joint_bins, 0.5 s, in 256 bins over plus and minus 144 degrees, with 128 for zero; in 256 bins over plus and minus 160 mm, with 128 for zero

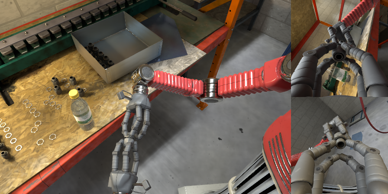R joints 30 26 -3 90 -82 84 -100, 554 -166 164, 19 95 -23, 60 -30 -74, 18, tips 19 -13 145, 18 20 147, -18 5 146, -18 -5 146. L joints 48 -7 -17 46 -73 82 111, 576 -130 165, -17 -97 17, -35 -10 -93, 9, tips 19 10 148, 18 -14 148, -18 -12 148, -18 12 147. Torso joints 548. Camera 532 183 816, -3 -62 -79, -100 7 -1

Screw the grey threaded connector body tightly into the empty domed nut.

128 128 128 128 128 128 129 6 128 128 128 128 128 128 128 128 128 128 128 128 128 128 128 128 128 128 127 0 128 121 125 128 140 123 128 137 123 128 115 124 128
